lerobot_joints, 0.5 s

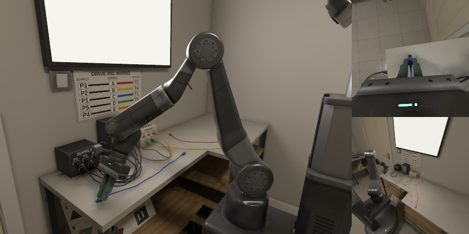R joints -36 31 93 37 41 -75, 444 327 35, 3 51 -86, 100 -6 0, 13. Torso joints 330. Base. Camera -85 652 459, 56 -79 -25, -81 -59 2
{"j1.pos": -36.4, "j2.pos": 31.2, "j3.pos": 93.0, "j4.pos": 36.6, "j5.pos": 41.0, "j6.pos": -75.3, "grip.pos": 12, "t1.pos": 330.5, "forward.pos": 0.0, "left.pos": 0.0, "turn_left.pos": 0.0}

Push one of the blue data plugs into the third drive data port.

{"j1.pos": -29.4, "j2.pos": 16.1, "j3.pos": 99.4, "j4.pos": 37.3, "j5.pos": 35.9, "j6.pos": -59.2, "grip.pos": 0, "t1.pos": 330.4, "forward.pos": 0.0, "left.pos": 0.0, "turn_left.pos": 0.0}
